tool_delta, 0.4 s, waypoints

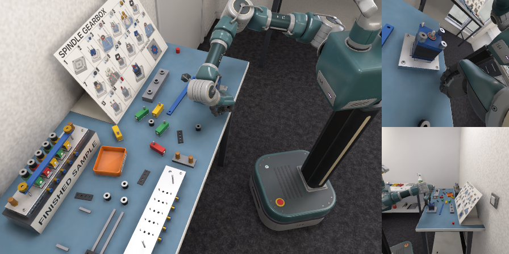R 107 883 757, 1 100 0, 76 -1 65, 8, tips 15 35 124, 23 59 125, 6 59 125, -10 41 59, -22 41 53. Base. Camera 915, 0 79 61, 100 0 0

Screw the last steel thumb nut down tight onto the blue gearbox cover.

R521511428501500447492t500505499i499497499m500498499r500500500l500500500 B500500500
